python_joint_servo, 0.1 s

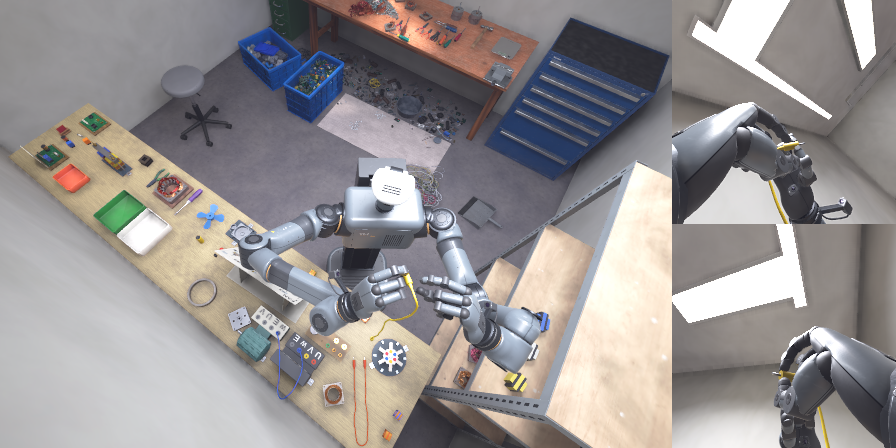R joints 103 75 -64 106 78 45 73, 411 -31 911, -29 94 17, 12 -14 98, 1, tips 17 33 107, 25 56 108, 6 45 63, -14 43 57. L joints 88 27 6 75 139 -64 -31, 438 1 889, -36 -92 -16, 22 9 -97, 8, tips 23 -32 124, 26 -72 125, 6 -40 65, -13 -37 59. Torso joints 730. Base. Camera 590 -193 1517, -43 2 -90, -1 100 2
right.servo_j([1.793, 1.317, -1.109, 1.858, 1.360, 0.792, 1.266])
right.gripper.move(0.001)
right.move_thumb(0.017, 0.033, 0.107)
right.move_index(0.025, 0.056, 0.108)
right.move_middle(0.006, 0.045, 0.063)
right.move_ring(-0.014, 0.043, 0.057)
left.servo_j([1.533, 0.472, 0.099, 1.304, 2.423, -1.125, -0.549])
left.gripper.move(0.008)
left.move_thumb(0.023, -0.032, 0.124)
left.move_index(0.026, -0.072, 0.125)
left.move_middle(0.006, -0.040, 0.065)
left.move_ring(-0.013, -0.037, 0.059)
torso.move(0.730)
base.move(0.000, 0.000, 0.000)

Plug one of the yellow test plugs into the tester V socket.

right.servo_j([1.797, 1.320, -1.104, 1.861, 1.362, 0.782, 1.265])
right.gripper.move(0.000)
right.move_thumb(0.018, 0.039, 0.105)
right.move_index(0.025, 0.051, 0.106)
right.move_middle(0.006, 0.045, 0.064)
left.servo_j([1.536, 0.470, 0.098, 1.302, 2.420, -1.121, -0.550])
left.move_thumb(0.023, -0.031, 0.124)
left.move_index(0.026, -0.073, 0.125)
left.move_middle(0.006, -0.039, 0.065)
left.move_ring(-0.013, -0.037, 0.060)
